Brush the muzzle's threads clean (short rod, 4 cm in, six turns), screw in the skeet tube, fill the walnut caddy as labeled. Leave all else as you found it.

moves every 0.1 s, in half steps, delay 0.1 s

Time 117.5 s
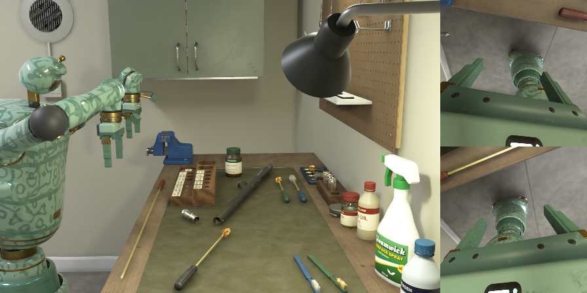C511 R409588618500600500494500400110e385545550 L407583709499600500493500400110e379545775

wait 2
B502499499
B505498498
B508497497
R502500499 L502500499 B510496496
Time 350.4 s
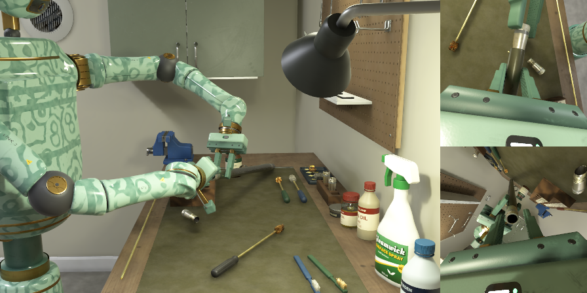C511 R488586572531521593448585498037e410570480 L493593583480583448407500537028e450515649

hold
hold
R497498500500500500463
hold
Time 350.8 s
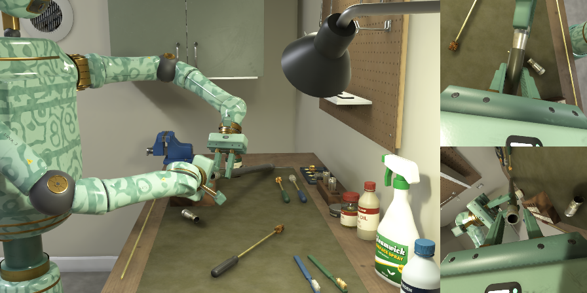C511 R488586572530521593464593491037e411570480 L493593583480583448407500537028e450515649

hold
hold
R498500501502502506500
R498500501514510542500e496506505
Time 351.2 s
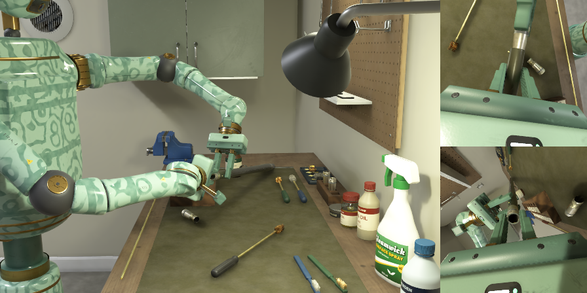C511 R488586572530521593463593491024e411570480 L493593583480583449407500537028e450515649

R498500501528520581500
R497500500534524599500
R497500500536524603500
R497502500536524603500
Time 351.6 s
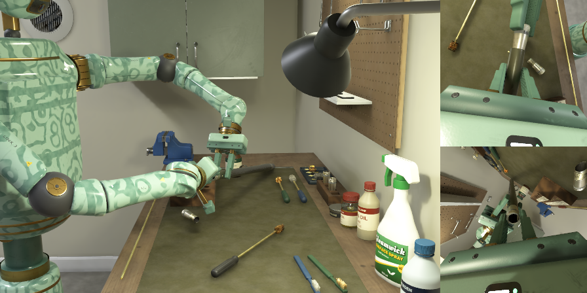C511 R488586572531521593419556515024e410571481 L493593583480583449407500537028e450515649

R497502500535524604500
R497500500535524601500
R497500500536524603500
R497500500537524604500
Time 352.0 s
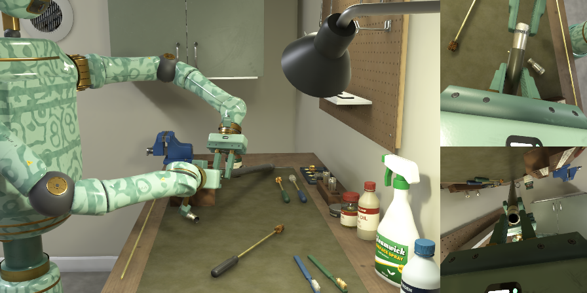C511 R488586572531521593409478535023e410571481 L493593583480583449407500537028e450515649

R497500500536524603500
R497500500535524604500
R497500500535524604500
R496500501535524601500
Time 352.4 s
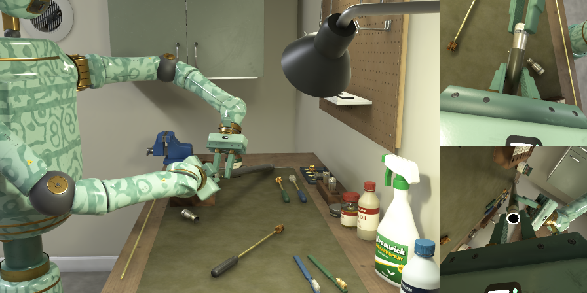C511 R488586572530520593469410530023e411570480 L493593583479583449407500537028e450515649

R496500501535524604500
R496500501535524604500e500500500
R496500501535524604500
R496500501535524604500
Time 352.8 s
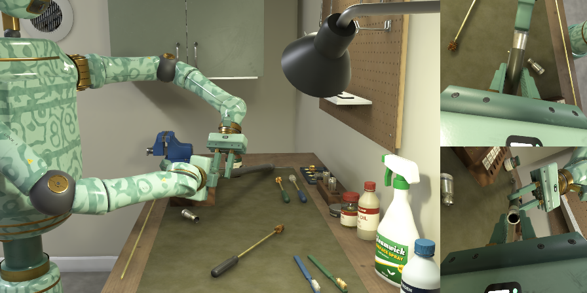C511 R488586572531520593545411504023e411571480 L493593583479583449407500537028e450515649

R496500501535524604500
R496498501536522603500
R496498501536522603500
R496498501536522603500
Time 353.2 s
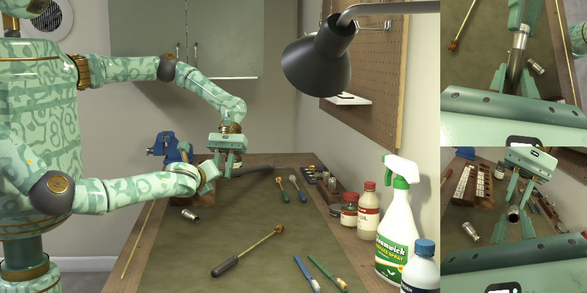C511 R488586572531521593592470475023e411570479 L493593583480583449407500537028e450515649

R497498500537524604500
R497498500536524603500
R497498500536524603500
R497498500535524601500e500498500
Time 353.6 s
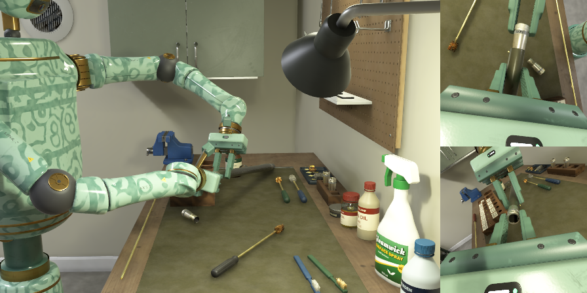C511 R488586572531521593583541463023e412569478 L493593583480583449407500537028e450515649

R497498500533522595514
R497498500522514561500
hold
hold
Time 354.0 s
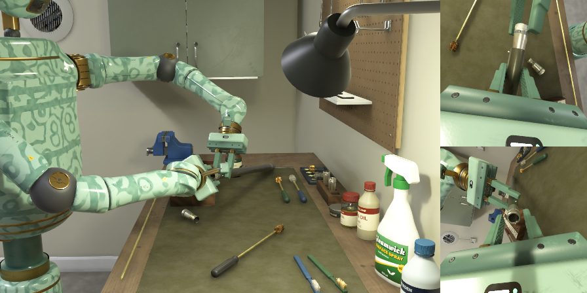C511 R488586572530521593543584467037e412569479 L493593583480583448407500537028e450515649

hold
R500498500500500500500
hold
hold
R497500500
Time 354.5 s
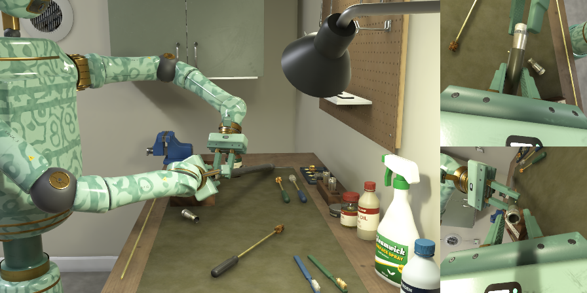C511 R488586572530521593543584467037e412569479 L493593583480583448407500537028e450515649

R497500500497500492500
R497498500483490458500
R497498500470480420500
R499498498466476401500
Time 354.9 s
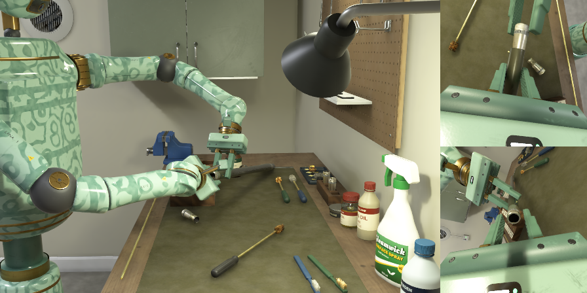C511 R488586572531522593569562463037e412569479 L493593583480583448407500537028e450515649

R497500500464476397500
R498498501464476397500
R498498501464476397500
R499498498462476399500
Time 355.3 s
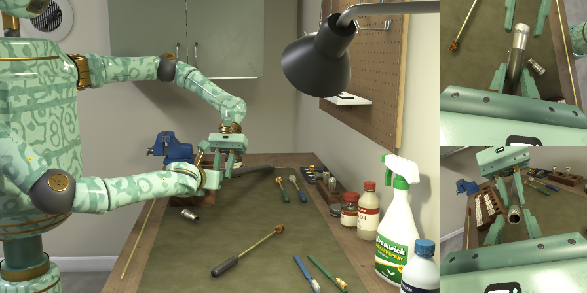C511 R488586572531521593595486472037e411569480 L493593583480583448407500537028e450515649

R499498498462476399500
R499500498464476397500
R497500500465476399500
R497498500464476397500
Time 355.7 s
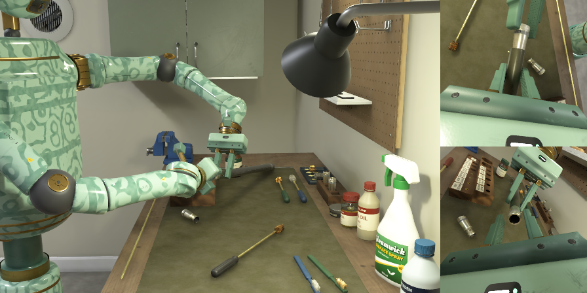C511 R488586572531521593559419499037e411570480 L493593583480583448407500537028e450515649

R498498501464476397500
R500500500464476397500
R499500498464476397500
R497498500462476399500
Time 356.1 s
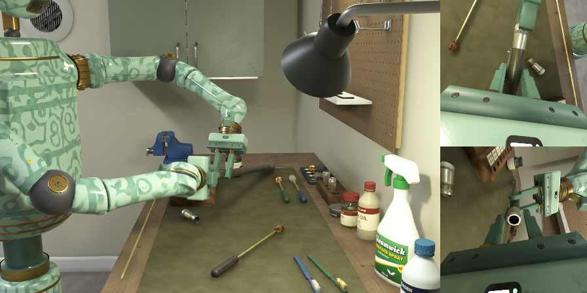C511 R488586572531521593475408529037e411570480 L493593583480583448407500537028e450515649

R497498500461476397500
R497498500463474396500
R499500498464474397500
R499500498464476397500
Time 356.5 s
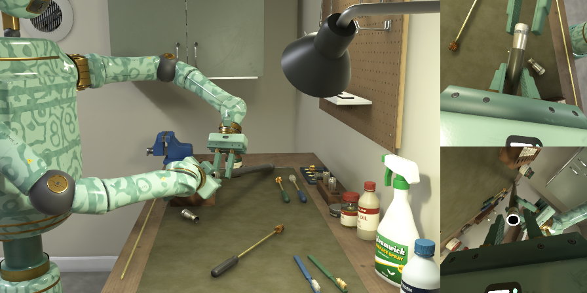C511 R488586572531521593415463537037e411570480 L493593583480583448407500537028e450515649

R497498500464476397500
R497498500465476399500
R498498501464474397500
R498498501462476399500
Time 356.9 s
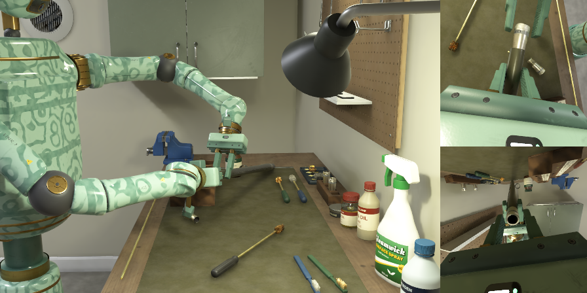C511 R488586572531521593408532523037e411570480 L493593583480583448407500537028e450515649

R499498498462476399500
R499498498464474397500
R499498498466476403500
R498498501479486441500
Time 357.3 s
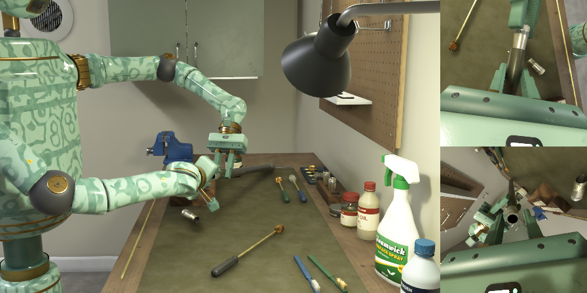C511 R488586572531521593455589495037e411570480 L493593583480583448407500537028e450515649

R497500500492494479500
hold
R499498498500500500463
R500498500
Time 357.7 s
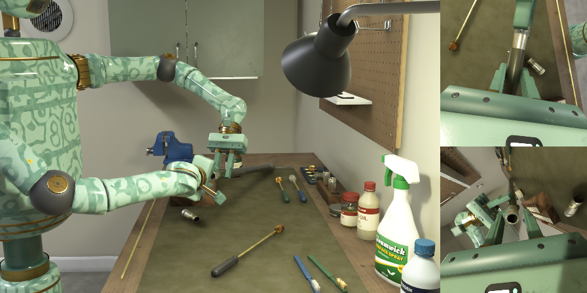C511 R488586572530521593464593490024e411570480 L493593583480583449407500537028e450515649

R498500501
hold
R498500501503502508500
R498500501515510544500e496506505
